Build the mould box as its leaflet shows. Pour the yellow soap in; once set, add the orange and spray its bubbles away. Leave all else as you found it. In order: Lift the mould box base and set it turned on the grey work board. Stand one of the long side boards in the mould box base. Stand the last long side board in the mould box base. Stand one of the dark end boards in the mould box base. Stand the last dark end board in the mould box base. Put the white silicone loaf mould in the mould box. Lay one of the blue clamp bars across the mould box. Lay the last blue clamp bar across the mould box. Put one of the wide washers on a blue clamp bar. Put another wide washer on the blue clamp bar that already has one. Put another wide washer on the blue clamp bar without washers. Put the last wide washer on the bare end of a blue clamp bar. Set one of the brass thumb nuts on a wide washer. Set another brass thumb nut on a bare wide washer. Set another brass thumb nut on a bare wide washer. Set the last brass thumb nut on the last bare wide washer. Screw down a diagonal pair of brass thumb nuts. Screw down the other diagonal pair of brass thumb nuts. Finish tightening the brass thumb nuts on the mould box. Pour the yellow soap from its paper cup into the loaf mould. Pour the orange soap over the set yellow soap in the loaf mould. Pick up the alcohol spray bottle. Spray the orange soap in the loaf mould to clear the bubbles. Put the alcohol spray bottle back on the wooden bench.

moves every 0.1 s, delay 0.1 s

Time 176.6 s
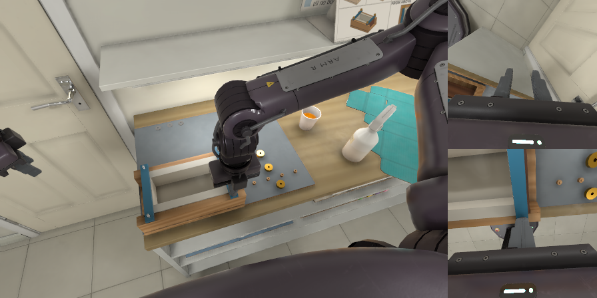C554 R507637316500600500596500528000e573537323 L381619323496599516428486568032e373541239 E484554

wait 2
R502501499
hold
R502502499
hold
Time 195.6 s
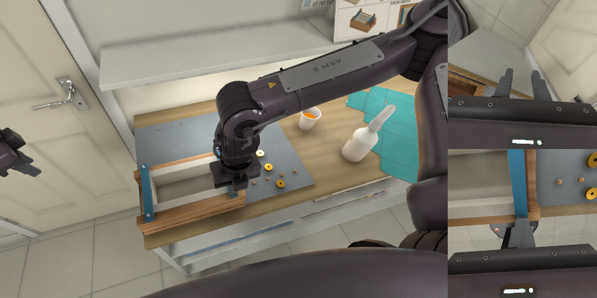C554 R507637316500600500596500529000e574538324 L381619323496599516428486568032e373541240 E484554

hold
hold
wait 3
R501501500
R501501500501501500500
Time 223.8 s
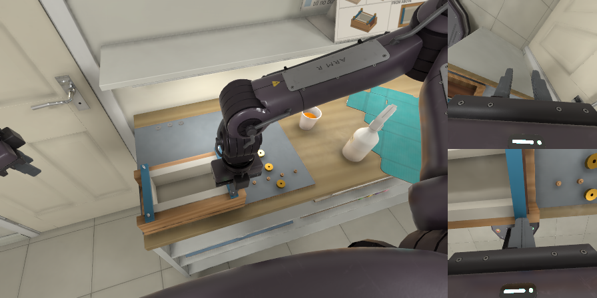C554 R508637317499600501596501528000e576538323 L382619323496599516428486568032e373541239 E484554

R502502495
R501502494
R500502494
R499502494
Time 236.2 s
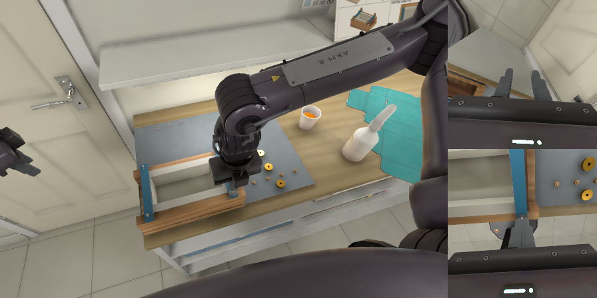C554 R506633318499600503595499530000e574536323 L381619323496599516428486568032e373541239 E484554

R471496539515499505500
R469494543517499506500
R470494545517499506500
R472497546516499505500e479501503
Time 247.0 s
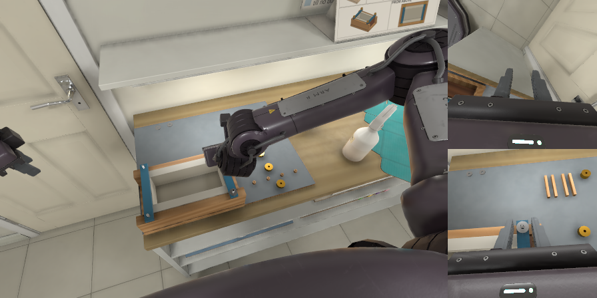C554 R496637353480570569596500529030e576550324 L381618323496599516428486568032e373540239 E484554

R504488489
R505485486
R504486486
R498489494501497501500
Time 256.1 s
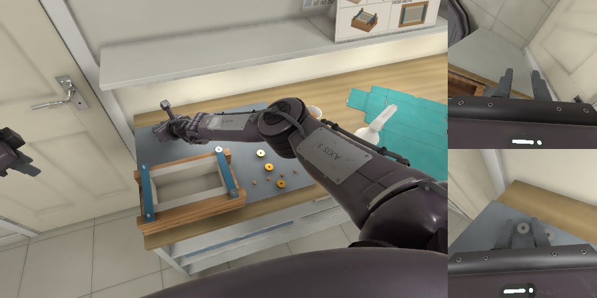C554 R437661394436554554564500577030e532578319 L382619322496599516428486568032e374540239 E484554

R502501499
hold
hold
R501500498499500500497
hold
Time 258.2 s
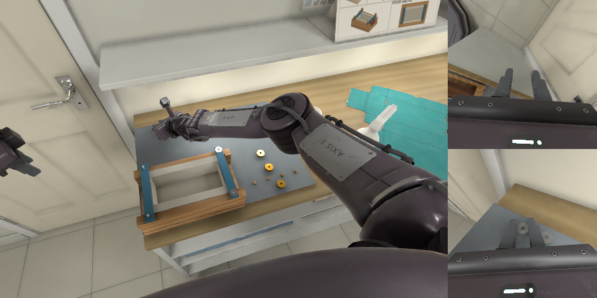C554 R437657394435554554564501577020e533577320 L382619322496599516428486568032e374540239 E484554

R502488499
R501493499
hold
hold
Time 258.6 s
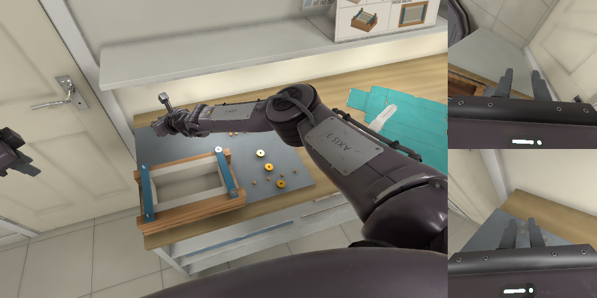C554 R437654395436554554564501576020e535573322 L382619322496599516428486568032e373540239 E484554

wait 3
R503499498
hold
R502498499
hold
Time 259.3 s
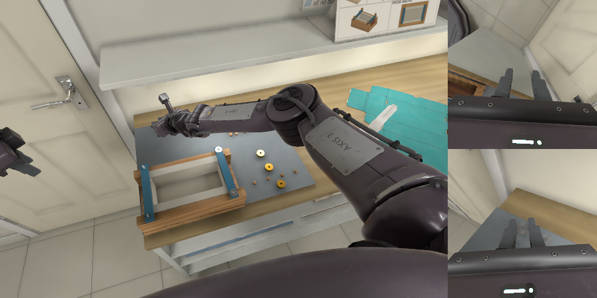C554 R437654394435554554564501577020e535573322 L382619322496599516428486568032e373540239 E484554

hold
R502493491503497499500
R502487482506494498500
R503481473508491497500e517485508
R503477464508489496500e521481508
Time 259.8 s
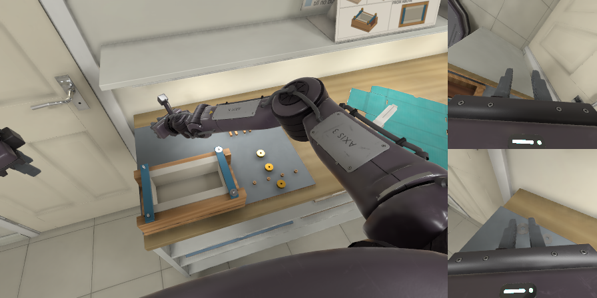C554 R437651391434553553561496579020e539570323 L382619322496599516428486568032e374540239 E484554

R502475458507487495500
R501475456507486493500
R501476454506486492500e517478503
R501476453505484492500e517480502
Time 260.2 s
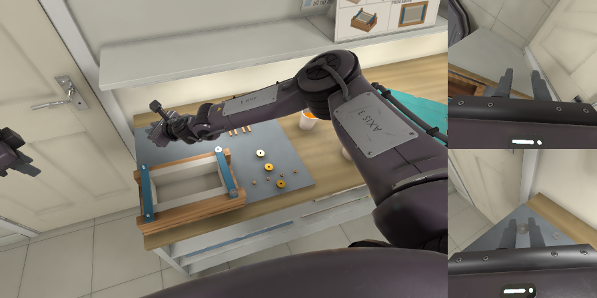C554 R437641373429553547544482588020e547559327 L382619322496599516428486568032e373541239 E484554

R502476453504481491500
R503478453502479490500
R503481454501477489500
R505486456499474489500
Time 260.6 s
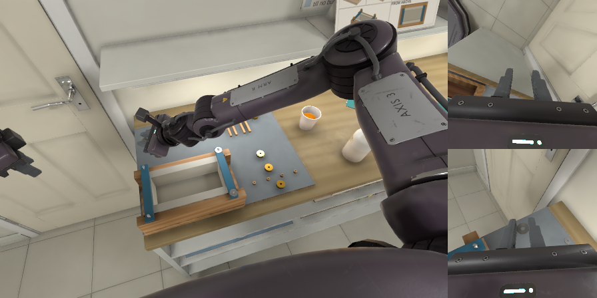C554 R438631353426560530516472595020e554548327 L382619323496599516428486568032e373541239 E484554

R507491460497473490500
R508494464495473492500
R509498465493472493500
R511501466492472495500
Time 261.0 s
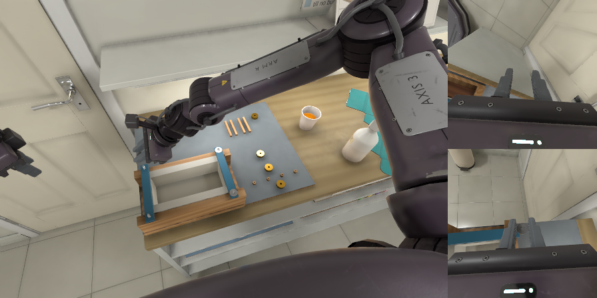C554 R440627335430571499474476593020e554538326 L382619323496599516428486568032e373541239 E484554

R511502465490473497500
R512503461489474499500
R514505457488474501500
R514505454487475503500
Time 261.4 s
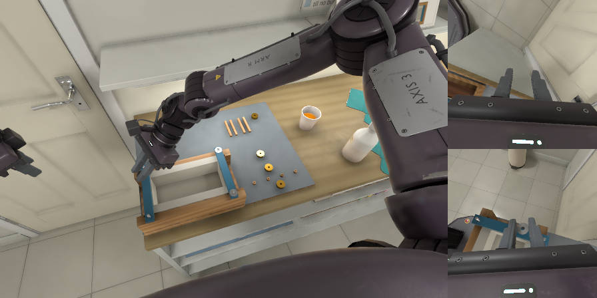C554 R444628320442572462437490577020e550538326 L382619323496599516428486568032e373541239 E484554

R513503455487479504500
R512502458488483503500
R509502468491488503500
R506501480494493502500
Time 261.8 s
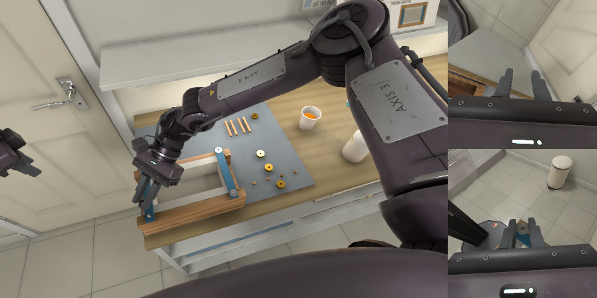C554 R450630300456559432415499553020e546543326 L382619323496599516428486568032e373541239 E484554

R503500490497497501500
hold
hold
hold
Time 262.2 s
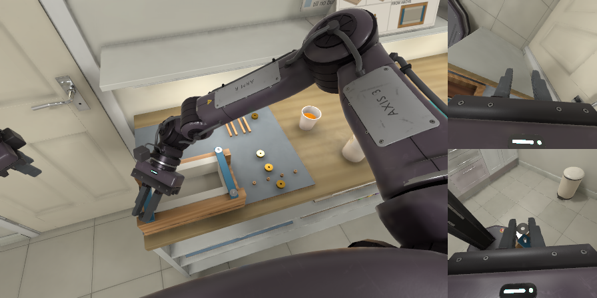C554 R451631295460554426412500548020e545546327 L382619323496599516428486568032e373541239 E484554

hold
hold
R502500500
hold
R501499500
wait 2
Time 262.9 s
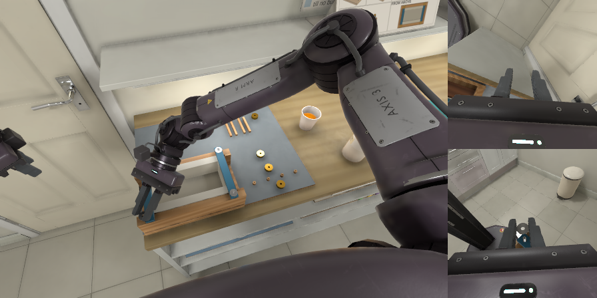C554 R451631295460554426412500548020e545546327 L382619323496599516428486568032e373541239 E484554

R502500499
R502501500
R503503502
R503503503
R503503502
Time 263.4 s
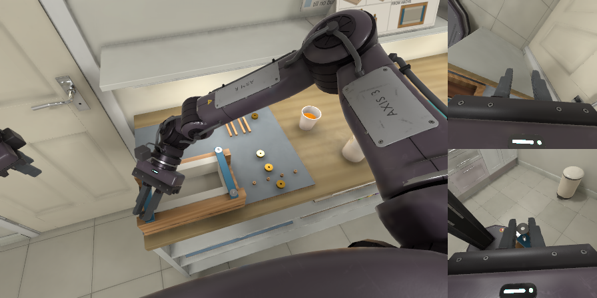C554 R451632296460554426412500548020e545546327 L382619323496599516428486568032e373541239 E484554

R503503502
R502503502
R502504502
R502504500
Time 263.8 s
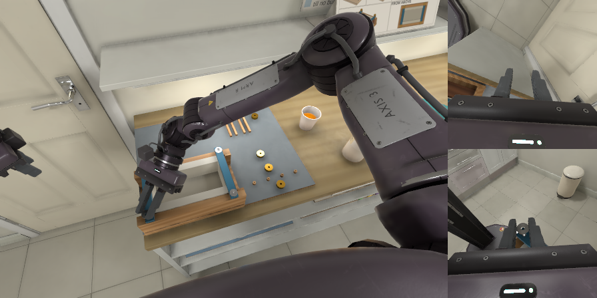C554 R452633297460554426412500548020e544547327 L382619323496599516428486568032e373541239 E484554

R502504499
R501505499
R501505499
R501505499
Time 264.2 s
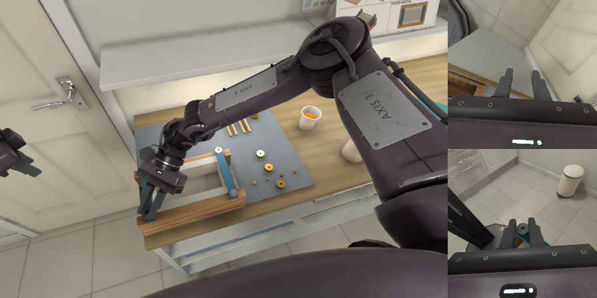C554 R452635298460554426412500548020e544548327 L382619323496599516428486568032e373541239 E484554

R502504500
R502504500
hold
hold
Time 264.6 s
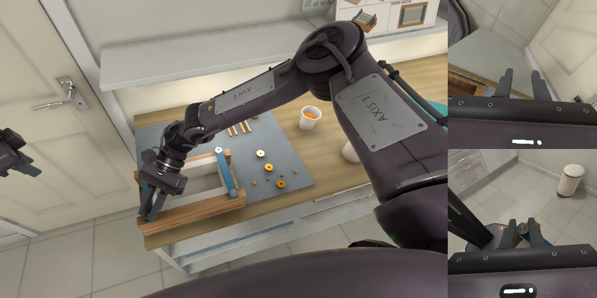C554 R452638298460554426412500548020e543550326 L382619323496599516428486568032e373541239 E484554

hold
R501499499500500500511
hold
hold
hold
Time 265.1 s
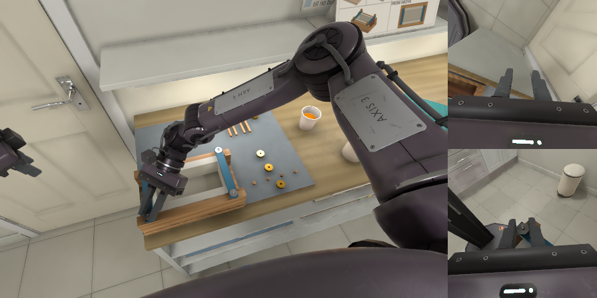C554 R452638298460554426412500548028e543550326 L382619323496599516428486568032e373541239 E484554

hold
hold
R504497503
R508491510
R509488516500502500500
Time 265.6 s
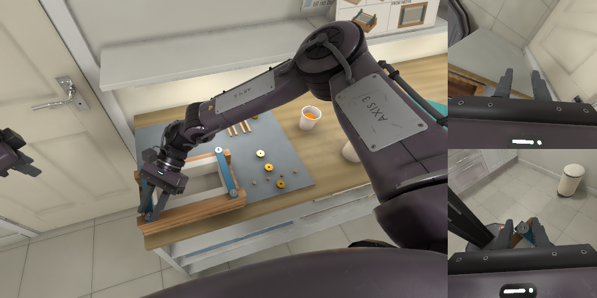C554 R453637299460554426412500548031e543550327 L382619323496599516428486568032e374541239 E484554

R508488517500505500500
R506489517500511501500
R503491518500517501500
R500491523499523501500
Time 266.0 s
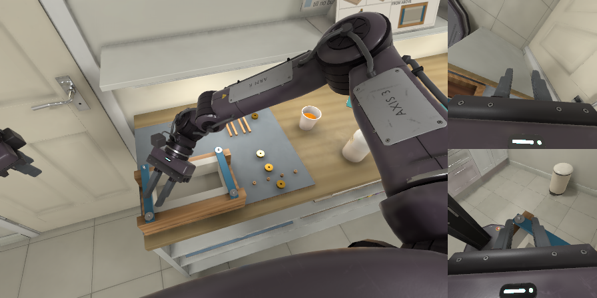C554 R455632307451554432419500558031e551547327 L382619323496599516428486568032e374541239 E484554

R498489530497528501500e535507498
R497488536495530500500e533507497
R496489540494530500500
R495494543493530500500
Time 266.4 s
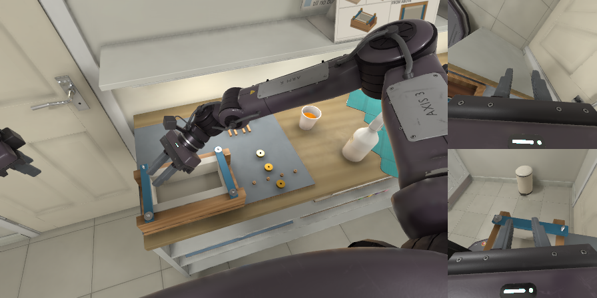C554 R453627321426551455450504587031e566549326 L381619323496599516428486568032e373541239 E484554

R495500545492529498500
R495506546492529497500
R495514546493530496500
R495522545493530495500
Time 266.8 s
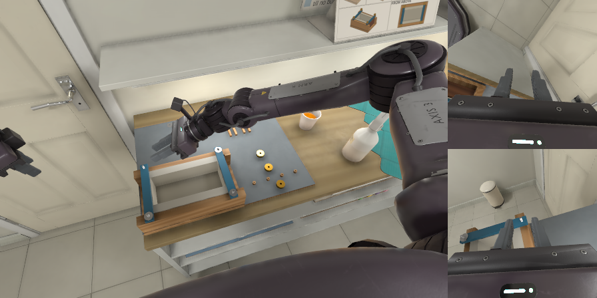C554 R451629342415550486493516598031e573555325 L381619323496599516428486568032e373541239 E484554

R495528544495529493500
R496533545497528491500e473515504
R497534545499528490500e467513504
R498532547501528490500
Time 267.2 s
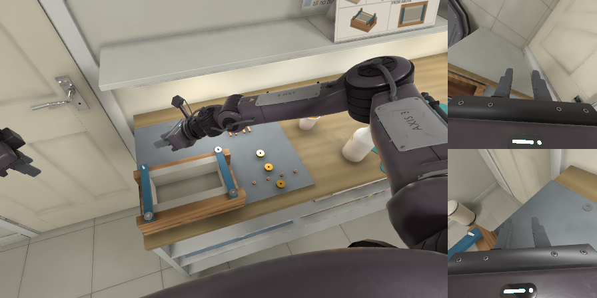C554 R449642363422560519538521590031e567562325 L381619323496599516428486568032e373540239 E484554

R501529549503527489500
R503522549505524489500
R504515546506521490500
R504510538505517492500
